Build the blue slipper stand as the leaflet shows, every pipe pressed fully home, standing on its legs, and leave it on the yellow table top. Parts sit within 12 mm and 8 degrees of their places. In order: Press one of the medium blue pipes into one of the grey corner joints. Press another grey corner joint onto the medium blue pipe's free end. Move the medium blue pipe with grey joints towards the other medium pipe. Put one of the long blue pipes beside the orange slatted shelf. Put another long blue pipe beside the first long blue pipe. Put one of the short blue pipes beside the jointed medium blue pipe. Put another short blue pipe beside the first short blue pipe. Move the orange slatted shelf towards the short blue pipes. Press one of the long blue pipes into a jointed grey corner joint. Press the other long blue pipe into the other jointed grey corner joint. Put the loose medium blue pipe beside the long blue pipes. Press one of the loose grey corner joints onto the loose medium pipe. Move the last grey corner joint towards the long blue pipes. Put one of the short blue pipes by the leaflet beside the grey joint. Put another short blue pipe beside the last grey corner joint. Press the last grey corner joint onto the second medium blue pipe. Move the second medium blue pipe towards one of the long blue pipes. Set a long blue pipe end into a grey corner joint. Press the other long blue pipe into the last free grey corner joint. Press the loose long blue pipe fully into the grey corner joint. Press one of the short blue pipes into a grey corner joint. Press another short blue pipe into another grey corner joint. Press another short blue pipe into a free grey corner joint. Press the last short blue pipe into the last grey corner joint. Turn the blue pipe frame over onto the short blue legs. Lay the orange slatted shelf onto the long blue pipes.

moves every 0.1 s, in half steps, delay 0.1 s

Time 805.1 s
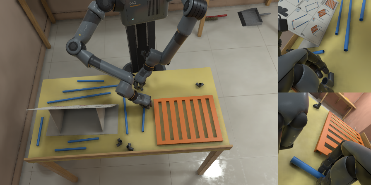C560 R491814410500600500599500487010t516528625i524554626m506555625r487540567e401743466 L486808445500600500572500569033t517478624i526428625m506428624r487460566e556689469

Rt502520494i499491496m500494496r500500497 Lm500504500
Rt503525491i499489495m500492495 Lt500495500i500505500m500504500
Rt503524492r500500497 Lt500495500i500505500m500504500
Rt503524492i499488496m500491496r500500497 Li500505500m500504500
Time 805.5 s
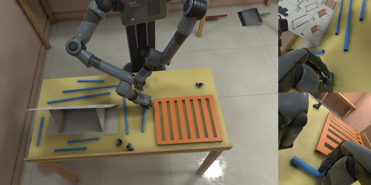C560 R491814410500600500599500487007t516530624i524553625m506555624r487540564e401743466 L486808445500600500572500569020t517470624i525435625m506434624r487460566e556689469

Rr500500497 Lt500495500i499505500m500504500
Ri499488495r500500497 Lt500495500i499505500m500504500
Lt500495500i499505500m500504500
Rr500500497 Lt500500499i500501499m500504500
